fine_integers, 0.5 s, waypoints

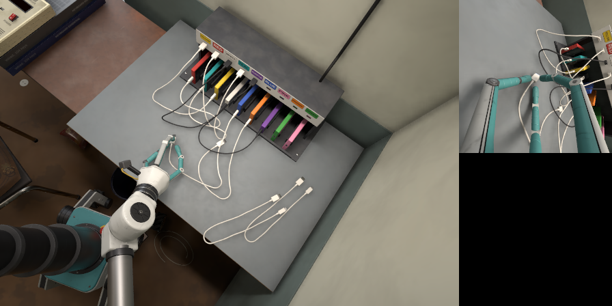R 416 -265 19, 83 10 -56, 38 -83 41, 21, tips 0 -17 200, 15 8 199, -15 8 199. Base. Camera 180 -464 841, 32 3 -95, 33 -94 8
41574,-26543,1931,24835,8237,13689,2115,0,-1697,19961,1478,845,19931,-1468,842,19931,0,0,0

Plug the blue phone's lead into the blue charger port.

42220,-25952,1816,24815,8900,13822,2814,0,-2057,19959,1778,1045,19931,-1768,1042,19931,4,5,-1
